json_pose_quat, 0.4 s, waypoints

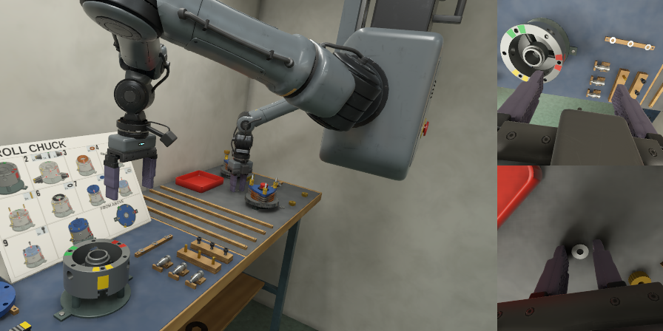R 544 -396 867, 0 0 -100, -49 -87 0, 34. L 447 293 1074, 0 0 -100, 0 -100 0, 94. Base. Camera -107 831 1376, 43 -86 -28, -87 -48 14
{"right": {"position": [0.544, -0.396, 0.867], "rotation": [0.001, 0.967, -0.255, -0.001], "gripper": 0.034}, "left": {"position": [0.447, 0.293, 1.074], "rotation": [0.000, -1.000, 0.000, 0.000], "gripper": 0.094}, "base": [0.000, 0.000, 0.000]}

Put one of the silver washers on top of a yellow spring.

{"right": {"position": [0.544, -0.395, 0.864], "rotation": [0.001, 0.967, -0.255, 0.000], "gripper": 0.014}}
